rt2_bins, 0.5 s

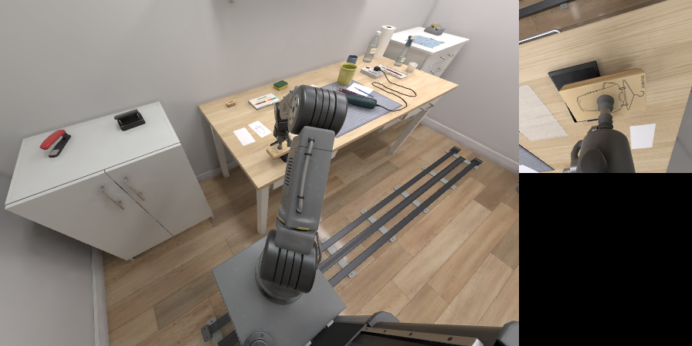R 491 -302 830, 0 0 -100, 0 100 0, 0. Base. Camera 4 112 1441, 53 -32 -79, -52 -85 0

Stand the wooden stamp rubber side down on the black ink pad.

0 120 88 110 128 128 128 255 128 128 128
